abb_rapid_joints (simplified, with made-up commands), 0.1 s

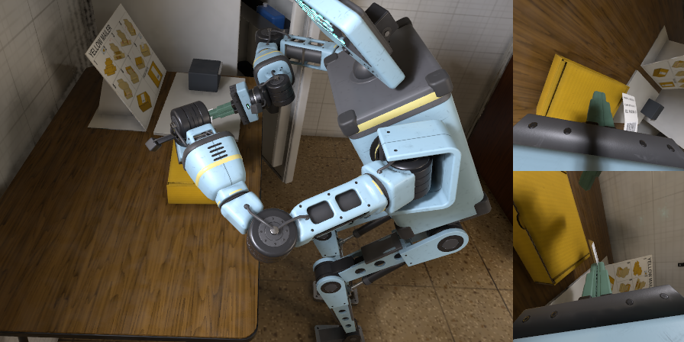R joints 119 34 -90 135 18 -94 2, 537 -79 905, 91 12 -40, 40 2 92, 0. L joints 108 31 -58 93 82 -82 76, 606 82 884, 21 -49 -85, 28 -80 53, 0. Torso joints 278. Base. Camera 447 940 1577, -4 -76 -65, -100 -2 8
T_ROB_R: MoveAbsJ [119.2,33.6,-89.8,134.7,17.9,-93.9,1.9], v10, fine, tool0;
T_ROB_R: g_MoveTo 0.1;
T_ROB_L: MoveAbsJ [108.4,30.8,-57.7,93.0,81.9,-82.0,75.8], v10, fine, tool0;
T_ROB_L: g_MoveTo 0.0;
Set_torso [278.0];
Set_base [0.0,0.0,0.0];

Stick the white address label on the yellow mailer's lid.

T_ROB_R: MoveAbsJ [117.6,22.5,-92.3,131.3,12.7,-100.2,4.5], v500, fine, tool0;
T_ROB_L: MoveAbsJ [111.8,23.3,-60.9,86.7,80.1,-84.8,78.5], v300, fine, tool0;
